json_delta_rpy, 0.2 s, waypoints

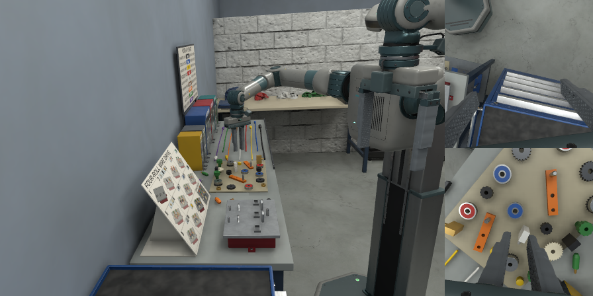R 467 -502 139, -1 0 -100, 98 21 -1, 26. L 510 490 449, 0 0 -100, 0 100 0, 128. Base. Camera 994 969 684, -27 -91 -33, -95 30 -5

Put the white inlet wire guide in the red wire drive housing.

{"right": {"position": {"x": 12.3, "y": -11.4, "z": -38.2}, "rotation": {"roll": 0.2, "pitch": -0.2, "yaw": -15.0}}, "left": {"position": {"x": 0.1, "y": 0.2, "z": 0.3}, "rotation": {"roll": 0.0, "pitch": -0.1, "yaw": 0.0}}, "base": {"forward": 0.1, "left": 0.1, "turn_left": 0.0}}
